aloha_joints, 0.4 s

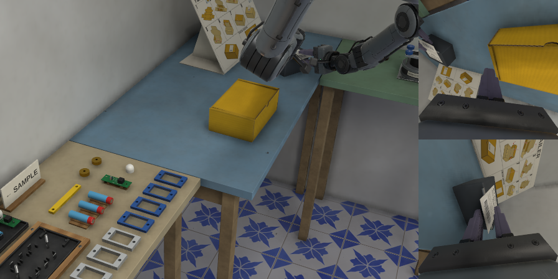R joints 4 7 22 45 -17 24 84, 531 -426 80, 96 -13 -26, 26 -3 97, 26. L joints 22 5 -70 76 3 -50 73, 444 -130 145, 50 -32 -80, 8 94 -32, 0. Torso joints 724. Base. Camera -538 1142 913, 59 -60 -54, -70 -72 4
[0.378, 0.084, -1.228, 1.321, 0.047, -0.879, 1.270, 0.00, 0.072, 0.125, 0.390, 0.778, -0.304, 0.410, 1.462, 0.28, 0.724, 0.000, 0.000, 0.000]

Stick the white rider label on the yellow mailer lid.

[0.378, 0.085, -1.228, 1.323, 0.046, -0.879, 1.270, 0.00, 0.072, 0.124, 0.390, 0.778, -0.304, 0.410, 1.461, 0.00, 0.724, 0.000, 0.000, 0.000]
